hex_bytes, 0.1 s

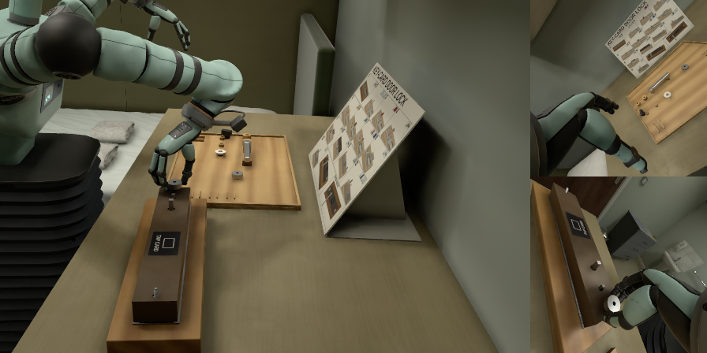R -151 407 849, -3 100 0, -82 -2 -57, 25, tips 13 19 105, 21 58 106, 5 56 106. L -246 243 1330, 0 100 0, -99 0 -12, 81, tips 13 10 103, 18 -89 104, 3 -90 105. Base. Camera 1327, 2 41 91, 100 -5 0

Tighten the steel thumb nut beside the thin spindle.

8008008008008008005BA7FF7C48007FA8407FA80083C7FA800800800800800800000800800800800800800800800800800800800
